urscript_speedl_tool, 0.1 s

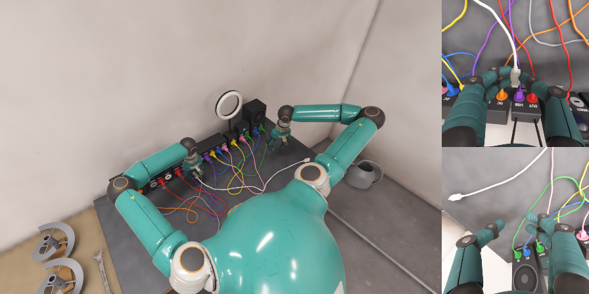R 234 850 809, -3 99 14, -99 0 -17, 34, tips 0 -26 146, 12 25 147, -12 25 146. L -173 891 680, -1 99 13, -84 6 -54, 11, tips 0 14 144, 12 -14 146, -12 -14 146. Base. Camera 994, -4 72 69, 100 6 0

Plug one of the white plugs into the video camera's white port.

speedl(in_tool([0.000, 0.000, 0.000, 0.00, 0.00, 0.00]), a=5) # right
rq_move(186) # right
set_thumb([0.000, 0.000, 0.000]) # right
set_index([0.000, 0.000, 0.000]) # right
set_middle([0.000, 0.000, 0.000]) # right
speedl(in_tool([0.000, 0.000, 0.000, 0.00, 0.00, 0.00]), a=5) # left
rq_move(255) # left
set_thumb([0.000, 0.000, 0.000]) # left
set_index([0.000, 0.000, 0.000]) # left
set_middle([0.000, 0.000, 0.000]) # left
set_base([0.021, 0.132, 0.00])
